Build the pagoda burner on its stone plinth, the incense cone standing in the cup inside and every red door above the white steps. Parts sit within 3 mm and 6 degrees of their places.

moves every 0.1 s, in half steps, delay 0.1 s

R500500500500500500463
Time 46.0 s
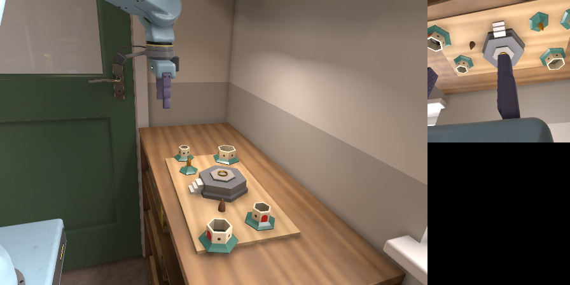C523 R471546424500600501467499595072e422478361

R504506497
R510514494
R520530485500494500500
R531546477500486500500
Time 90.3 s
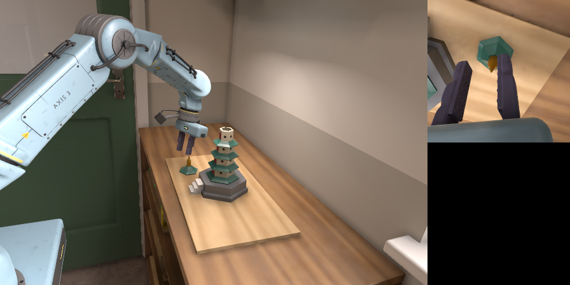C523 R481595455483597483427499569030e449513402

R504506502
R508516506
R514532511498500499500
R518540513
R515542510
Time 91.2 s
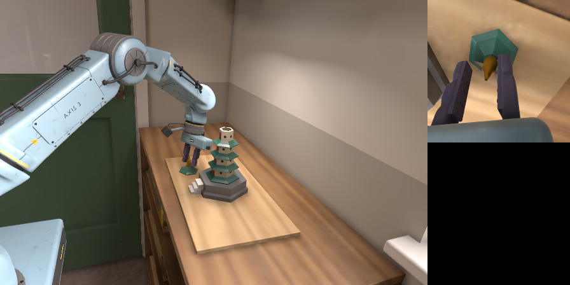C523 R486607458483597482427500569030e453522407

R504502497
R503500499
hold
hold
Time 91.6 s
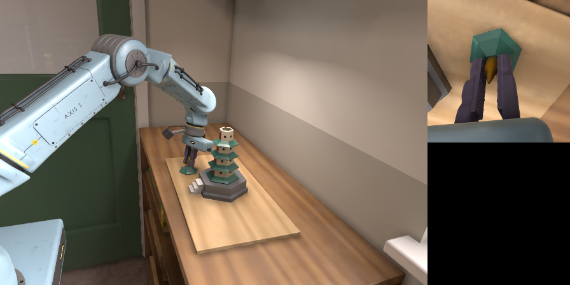C523 R487608458484597482427500569013e453523407

hold
hold
R500488500
R500474500
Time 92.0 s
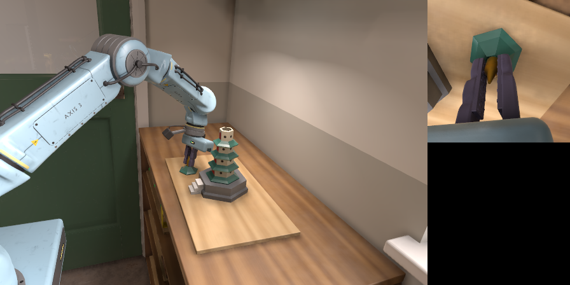C523 R487608458484597482427500569012e454523407

R500448500
R502426501500496500500
R504406497500490500500
R507400495500484500500
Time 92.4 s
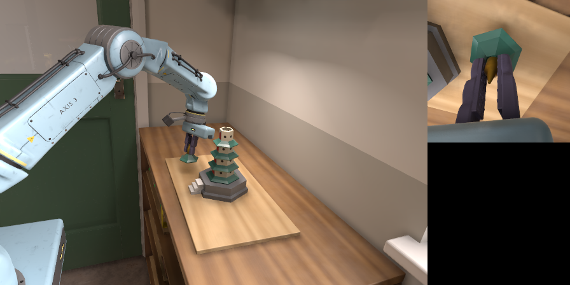C523 R487595458484597482426501567012e452518405

R512394490500478500500
R518396486500476500500
R526402479500476500500
R535408468500474500500
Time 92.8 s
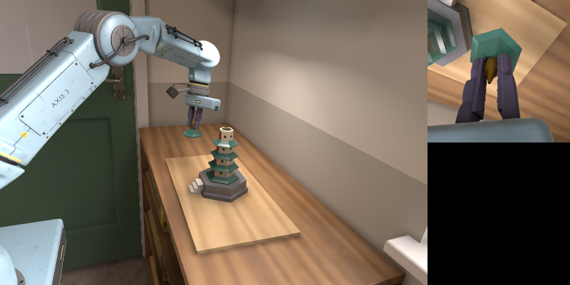C523 R490572455488597480416501554012e449511400

R547424454500474500500
R561442443500476500500
R569460436500478500500
R569474436500480500500
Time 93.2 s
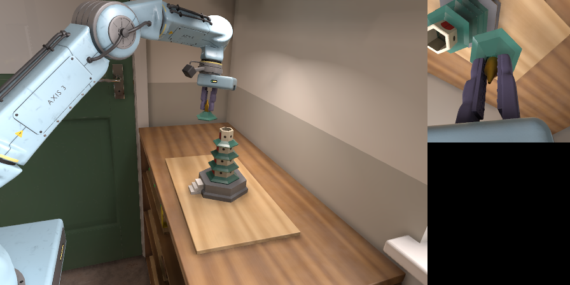C523 R501557444492597479407501537012e452507394

R558492444500486500500
R546508456
R525520476
R509524491
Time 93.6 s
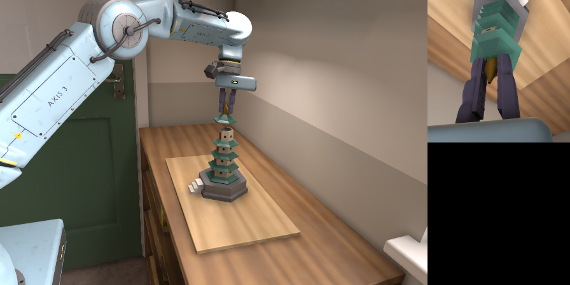C523 R513557433494597478405501530012e457506388

R502516501
R500506500
hold
hold
